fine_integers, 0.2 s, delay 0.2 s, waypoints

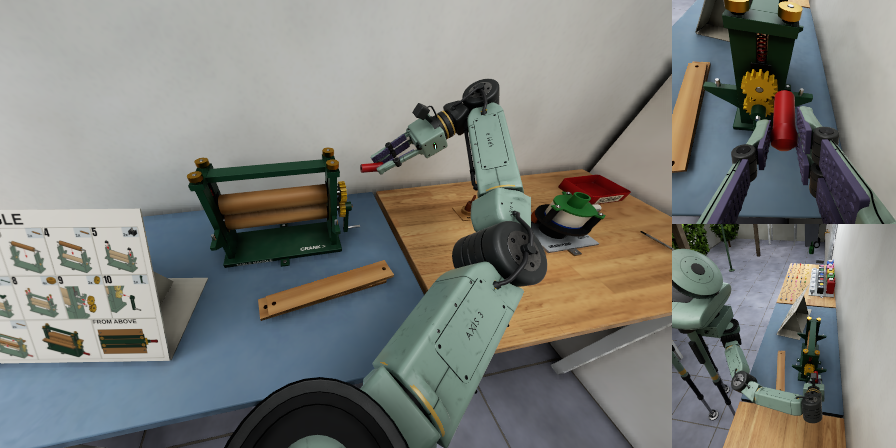R 752 -230 217, 8 82 -56, 99 1 15, 23. Base. Camera 238 -15 514, 72 -13 -68, -18 -98 0
75239,-23021,21680,-16013,-17429,-9968,2334,0,0,0

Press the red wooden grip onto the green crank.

73445,-25369,11720,-16174,-17191,-9457,63,1,13,5
